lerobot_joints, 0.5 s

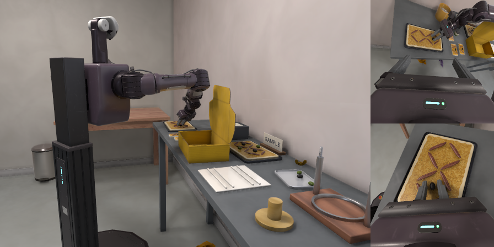R joints 96 31 -112 81 -30 24 -105, 609 -5 36, 16 66 -74, 97 -22 1, 26. L joints 27 89 -6 123 -56 27 -76, 471 226 233, 42 -66 -62, -65 -70 31, 110. Torso joints 676. Base. Camera -643 -1140 394, 74 64 -21, 66 -75 1
{"right_j1.pos": 95.7, "right_j2.pos": 30.8, "right_j3.pos": -112.5, "right_j4.pos": 80.6, "right_j5.pos": -30.0, "right_j6.pos": 23.5, "right_j7.pos": -105.3, "right_grip.pos": 23, "left_j1.pos": 27.3, "left_j2.pos": 88.7, "left_j3.pos": -6.4, "left_j4.pos": 122.7, "left_j5.pos": -56.3, "left_j6.pos": 26.7, "left_j7.pos": -75.7, "left_grip.pos": 100, "t1.pos": 676.0, "forward.pos": 0.0, "left.pos": 0.0, "turn_left.pos": 0.0}

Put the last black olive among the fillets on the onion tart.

{"right_j1.pos": 96.9, "right_j2.pos": 31.5, "right_j3.pos": -112.1, "right_j4.pos": 81.4, "right_j5.pos": -30.9, "right_j6.pos": 23.9, "right_j7.pos": -104.9, "right_grip.pos": 23, "left_j1.pos": 27.2, "left_j2.pos": 88.9, "left_j3.pos": -6.4, "left_j4.pos": 122.8, "left_j5.pos": -56.1, "left_j6.pos": 26.8, "left_j7.pos": -75.6, "left_grip.pos": 100, "t1.pos": 676.1, "forward.pos": 0.0, "left.pos": 0.0, "turn_left.pos": 0.0}
